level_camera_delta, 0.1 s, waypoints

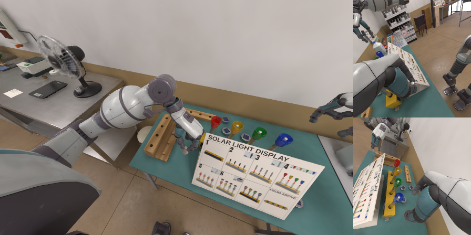R 534 327 251, 0 100 0, -65 0 76, 37, tips 21 19 153, 21 97 154, 9 55 92. L 40 443 230, -6 99 -16, -92 0 38, 0, tips 22 -44 153, 25 -72 154, 9 -55 79. Base. Camera 691, 0 75 66, 100 0 0

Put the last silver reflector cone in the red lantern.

R500501500500500500499t500500500i500500500m500500500 L541449538499501500500t501494498i501506498m500501500 B500500500
